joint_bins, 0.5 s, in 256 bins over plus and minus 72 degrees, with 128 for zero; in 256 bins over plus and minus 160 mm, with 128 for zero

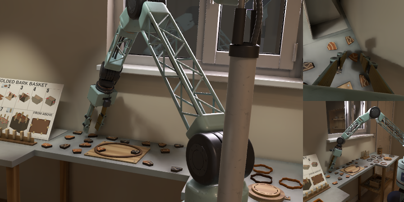R joints 45 46 89 17 23 -31, 760 -683 56, 36 -20 -91, -49 -87 0, 59. Torso joints 17. Base. Camera -64 946 586, 29 -93 -21, -95 -31 5

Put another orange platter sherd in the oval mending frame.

128 128 128 128 127 128 86 128 128 128 128
